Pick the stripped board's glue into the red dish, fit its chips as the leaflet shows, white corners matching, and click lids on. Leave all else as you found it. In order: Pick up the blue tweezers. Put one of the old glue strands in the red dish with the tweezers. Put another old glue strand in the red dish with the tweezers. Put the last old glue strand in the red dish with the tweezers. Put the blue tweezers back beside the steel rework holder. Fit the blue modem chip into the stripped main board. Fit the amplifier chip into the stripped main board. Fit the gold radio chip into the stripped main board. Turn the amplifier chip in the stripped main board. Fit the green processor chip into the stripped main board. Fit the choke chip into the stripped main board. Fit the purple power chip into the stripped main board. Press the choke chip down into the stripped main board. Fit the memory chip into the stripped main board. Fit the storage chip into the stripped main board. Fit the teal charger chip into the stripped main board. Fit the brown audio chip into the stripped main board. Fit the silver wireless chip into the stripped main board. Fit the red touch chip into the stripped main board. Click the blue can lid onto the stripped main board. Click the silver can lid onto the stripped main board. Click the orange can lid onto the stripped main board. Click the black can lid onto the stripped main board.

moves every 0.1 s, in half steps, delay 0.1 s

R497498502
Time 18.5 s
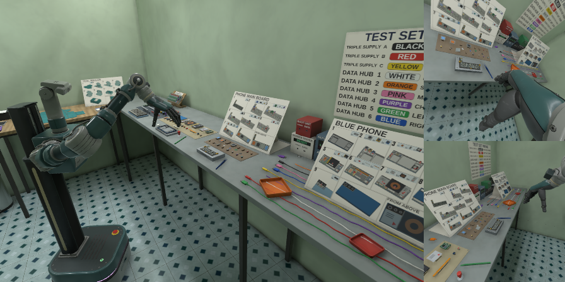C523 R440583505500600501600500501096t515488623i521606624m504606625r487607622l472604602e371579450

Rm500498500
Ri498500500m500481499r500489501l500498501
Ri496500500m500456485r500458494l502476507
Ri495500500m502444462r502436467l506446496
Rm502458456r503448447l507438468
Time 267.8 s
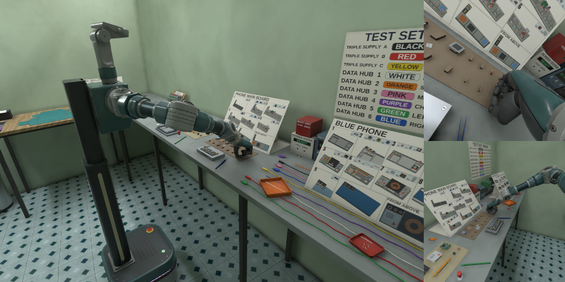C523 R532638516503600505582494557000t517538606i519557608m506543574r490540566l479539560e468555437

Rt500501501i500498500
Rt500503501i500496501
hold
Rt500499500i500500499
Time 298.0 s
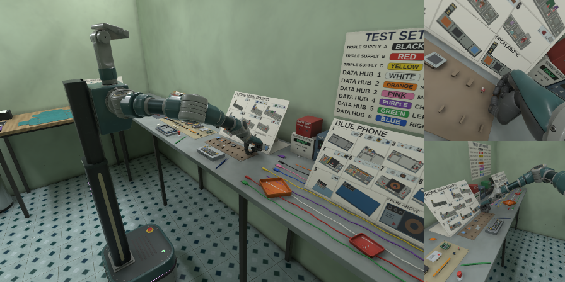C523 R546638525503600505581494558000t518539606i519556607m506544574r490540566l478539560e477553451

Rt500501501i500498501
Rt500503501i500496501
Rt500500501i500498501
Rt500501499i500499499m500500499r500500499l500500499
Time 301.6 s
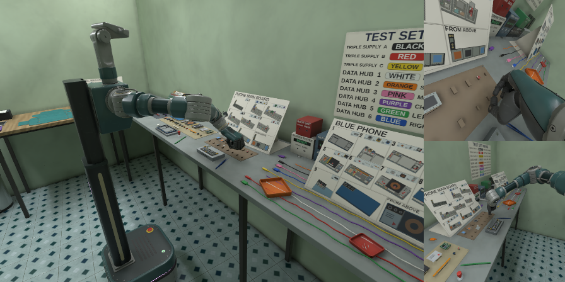C523 R523631525507600501583495444000t518538606i519555608m507544570r490541562l479540556e482555462

R459500502499566503500
R459500502499566503500t499501500m500500501r500500501
R457500503499564503500
R456500501497564502500e509506541
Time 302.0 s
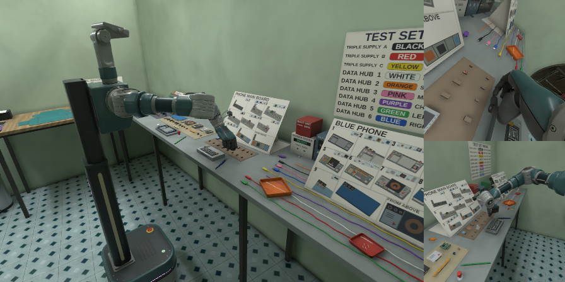C523 R515631525506600499550496413000t517538606i519555608m507544570r490541563l479540557e485556472

R459500502498564501500e510488546
R460498504499564503500e509474544
R459498502499566503500
R459498502501566502500
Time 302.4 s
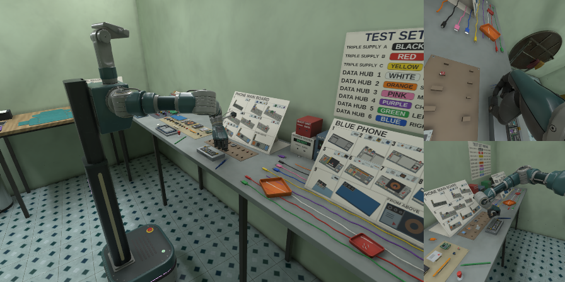C523 R507631526504600496507496400000t517538606i519555608m507544571r490541563l479540557e486553480

R461500501500564500500
R461498501500564500500
R459498502501564502500
R461498501501564502500
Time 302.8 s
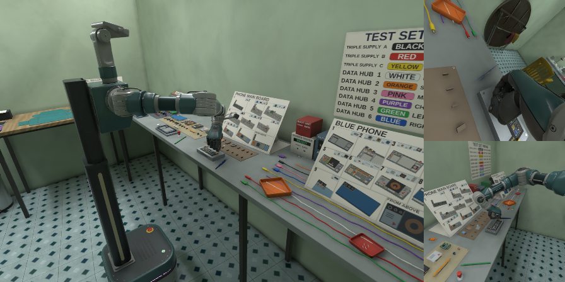C523 R499631526502600496462496407000t517538606i519555608m507544571r490541563l479540557e486557480

R462498500500564500500e501478494
R463500502500564500500e500478493
R463498504500562500500e497490480
R468502501501550502500
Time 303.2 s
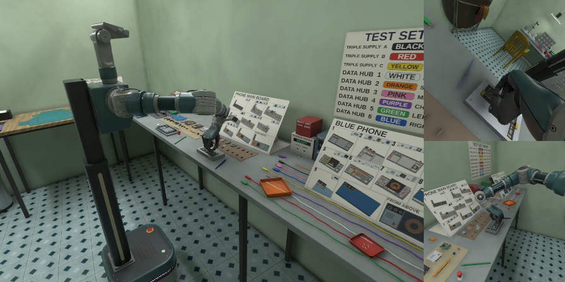C523 R492631526499600495426497433000t517538606i519555608m507544571r490541563l479540557e486555477

R478508499501528502500
R487510499
hold
hold
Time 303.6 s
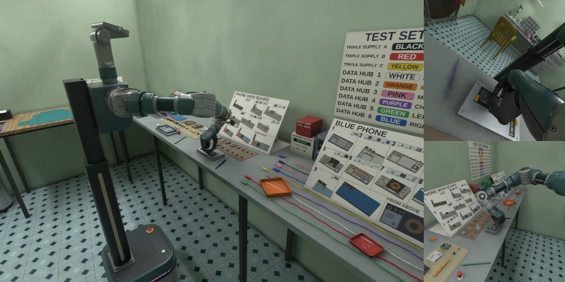C523 R489633526498600496418496442000t517538606i519555608m507544571r490541563l479540557e486556475

R498500501
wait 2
R497502499500506500500
R498504501500514500500
hold
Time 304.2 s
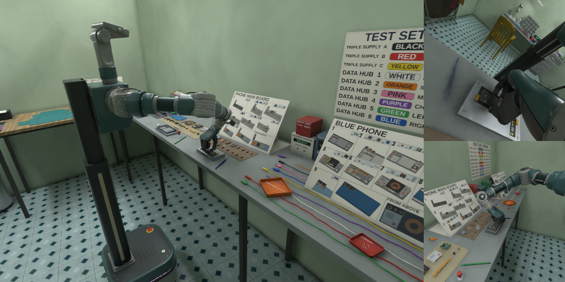C523 R489634526498600496416496446000t517538606i519555608m507544571r490541563l479540557e486556474

R498500501499506498500
hold
R497498499t500499500i500501500
hold
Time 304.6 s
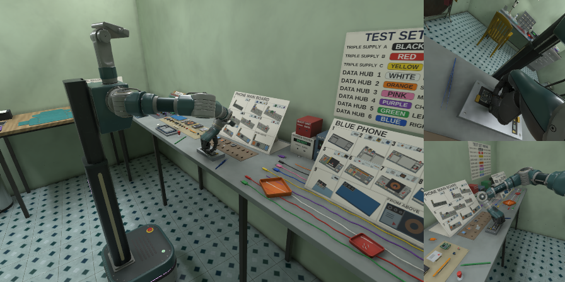C523 R489634526498600496415496448000t517538606i519555608m507544571r490541563l479540557e486556474

Rt500497500i500502500
Rt500497500i499504500m500500501r500500501l500500501
Rm500500502r500500502l500500502
hold
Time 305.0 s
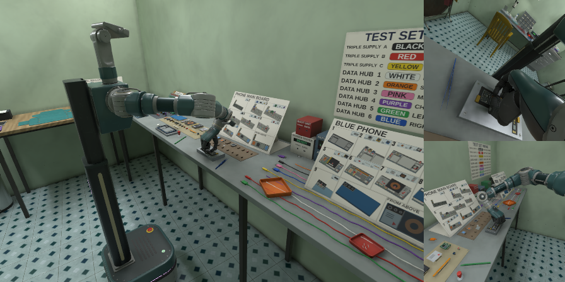C523 R489634526498600496415496448001t517535606i518559608m507544572r490541564l479540557e485556474

Rm500500502r500500502
Rt501499500l500499501
hold
R497492502
R495486503
R495486503m499500501
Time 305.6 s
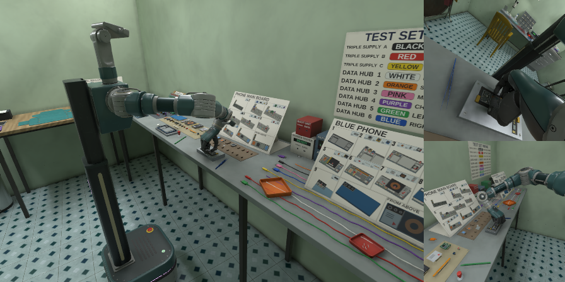C523 R489633526498600496415496448003t518534606i518560608m507544573r490541566l478539559e485556474

hold
R497498502
hold
hold
R497494499499490503500
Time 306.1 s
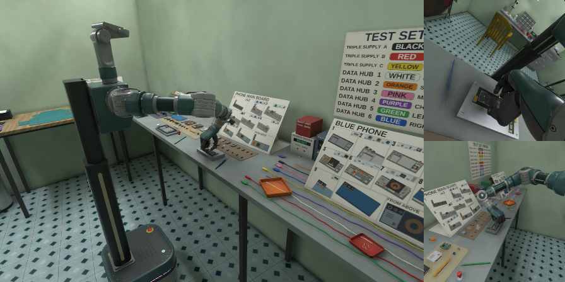C523 R489632527498600496415496448003t518534606i518560608m506543574r490541566l478539559e486555474

R497488499499480506500
R498484504495470508500
R495486508493464507500
R494490509491460508500e507490545
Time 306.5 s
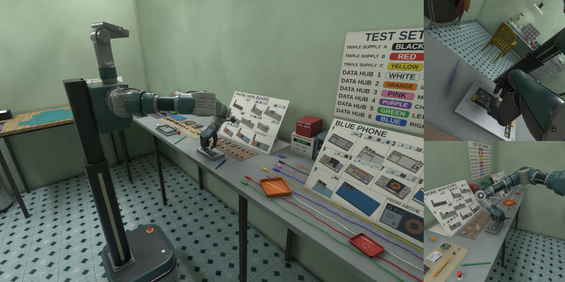C523 R489629527494600492426491433003t518534606i518560608m506543574r490541566l478539559e486555479

R492492510491460508500
R493494511491462508500
R493496511490462506500
R493498511490462506500
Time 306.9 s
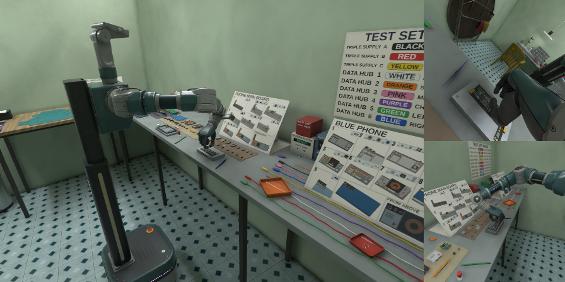C523 R488628529492598484447482417003t518534606i518560608m506543574r490541566l478539559e487554487

R493496511490460506500
R491496513489460505500
R491496513488460503500
R491498513488462503500
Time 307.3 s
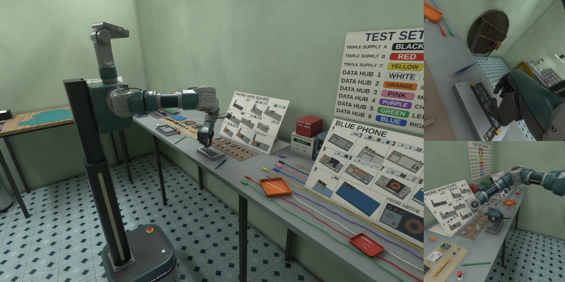C523 R487628531494597475473474407003t518534606i518560608m506543574r490541566l478539559e487554495

R493498511488462503500
R493496511488462500500e486434572
R490496511488460500500
R491492513487460499500
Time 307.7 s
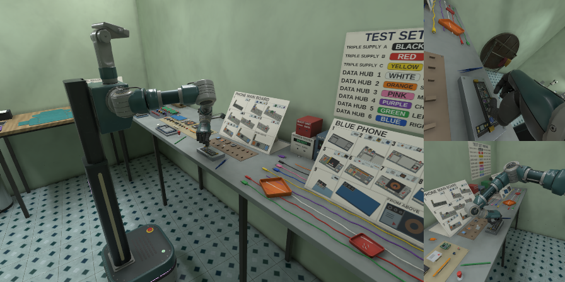C523 R486627533502594466499466406003t518534606i518560608m506543574r490541566l478539559e485545508

R490498511488462500500
R493498511490468499500
R491496513492474498500
R490496511494484499500
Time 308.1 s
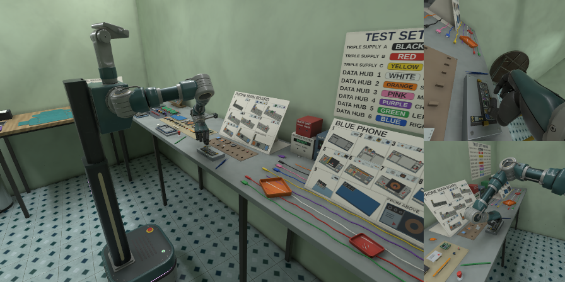C523 R485626535510591460521459411003t518534606i518560608m506543574r490541566l478539559e483544514

R494498506
hold
hold
R498498501500500500500
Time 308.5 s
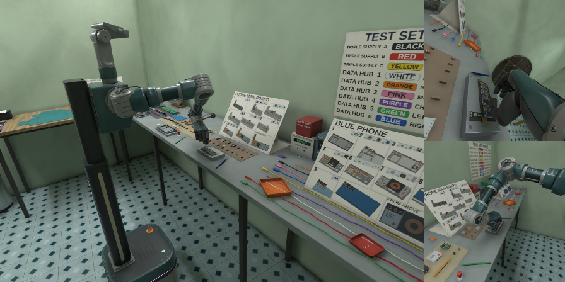C523 R485626536512591460523458412003t518534606i518560608m506543574r490541566l478539559e483544515

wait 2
R497500499t503502501i500503502m500500501
Rt523513502i498519509m500502517r500499507l501500502
Rt541529495i500552508m498527544r498507532l500499513
Rt543544482i502568494m497579544r494547553l492522540
